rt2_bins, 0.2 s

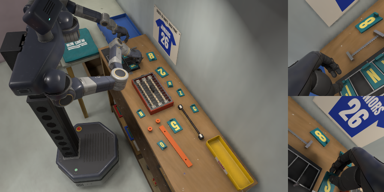R 451 263 82, 10 -8 -99, 94 34 7, 2, tips 15 37 125, 23 54 125, 6 54 125, -10 43 56, -22 42 51. L 374 524 56, -1 0 -100, -96 -29 1, 16, tips 15 -31 124, 24 -62 126, 7 -62 125, -10 -40 66, -21 -39 60. Base. Camera 382 -890 1243, 6 60 -80, 99 -10 0

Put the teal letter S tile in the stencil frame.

0 128 139 125 130 128 128 255 128 128 128 128 128 128 128 128 128 128 128 128 128 128 128 148 117 136 128 128 88 211 128 128 128 128 128 128 128 128 128 128 128 128 128 128 128 128 128 128
